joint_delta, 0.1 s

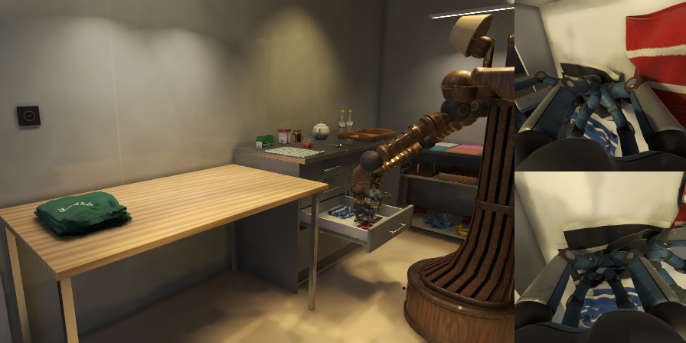R joints 32 58 -114 82 63 -58 17, 609 -49 504, 0 14 -99, 70 70 9, 10, tips 0 -14 176, 14 1 174, 0 16 176, -15 0 174. L joints 46 59 -124 84 92 -32 -14, 576 51 508, 0 -59 -81, -71 57 -41, 6, tips 0 14 174, 13 1 173, -1 -12 172, -9 4 171. Torso joints 250. Base. Camera -448 2118 1319, 68 -70 -22, -72 -70 0

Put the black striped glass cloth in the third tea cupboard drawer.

R449510500481480447547490t500525482i468499474m500464471r533500474 L556442538467587466340494t500480485i470499477m501529477r527495479 B500500500
